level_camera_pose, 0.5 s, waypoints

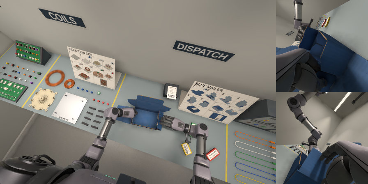R 197 830 64, -67 70 23, -65 -71 25, 67, tips 15 6 124, 24 88 126, 5 88 125, -14 88 122, -36 86 110. L -37 890 162, 33 86 39, -93 23 29, 0, tips 14 -43 123, 21 -54 126, 5 -55 125, -12 -43 56, -28 -40 51. Base. Camera 1788, 0 93 36, 100 0 0
R549708266433570523435429525067t500500500i500500500m500500500r500500500l500500500 L491723291533586539407523529000t500500500i500500500m500500500r500500500l500500500 B500500500

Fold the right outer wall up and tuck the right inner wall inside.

R538710268446583515421444525060t500502500i500498500m500498500r500498500l500499501 Lt504472486i499517492m500517490
